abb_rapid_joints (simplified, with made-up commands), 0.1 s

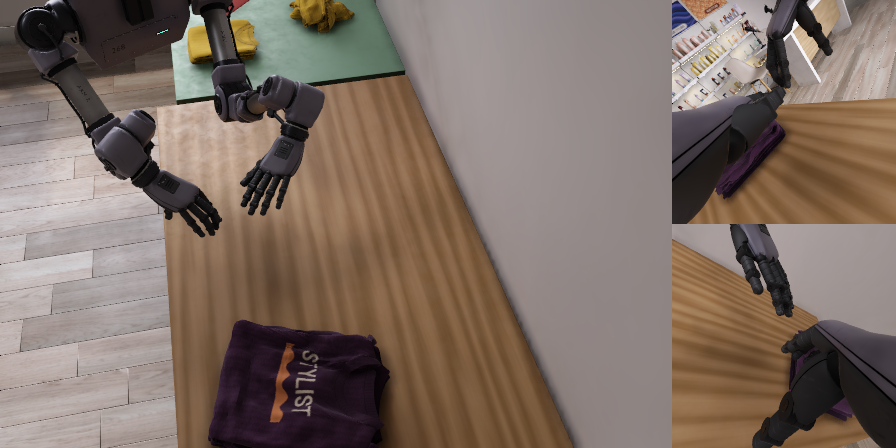R joints 36 -8 109 18 -107 -24, 581 -153 204, 11 7 -99, 79 60 13, 96, tips 15 -12 123, 26 104 125, 5 106 125, -16 107 122, -39 99 105. L joints 43 -15 90 28 -104 -42, 608 39 187, 8 -16 -98, -42 89 -18, 29, tips 55 -104 74, 30 -143 97, 5 -153 102, -20 -145 97, -44 -122 85. Torso joints 398. Base. Camera 1610 -514 1370, -53 39 -75, 59 80 0
T_ROB_R: MoveAbsJ [36.5,-7.9,109.1,17.7,-106.8,-23.8], v10, fine, tool0;
T_ROB_R: g_MoveTo 96.0;
T_ROB_R: Set_thumb [14.6,-12.1,123.0];
T_ROB_R: Set_index [25.7,103.8,125.0];
T_ROB_R: Set_middle [5.0,106.0,125.5];
T_ROB_R: Set_ring [-16.1,106.7,122.0];
T_ROB_R: Set_little [-39.0,98.5,105.0];
T_ROB_L: MoveAbsJ [43.3,-15.4,90.4,27.8,-104.0,-42.4], v10, fine, tool0;
T_ROB_L: g_MoveTo 29.4;
T_ROB_L: Set_thumb [55.4,-103.9,74.4];
T_ROB_L: Set_index [30.3,-143.3,96.7];
T_ROB_L: Set_middle [5.0,-153.1,101.6];
T_ROB_L: Set_ring [-20.1,-144.7,97.1];
T_ROB_L: Set_little [-44.3,-121.9,84.9];
Set_torso [397.8];
Set_base [0.0,0.0,0.0];

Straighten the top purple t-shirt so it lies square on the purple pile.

Stop;
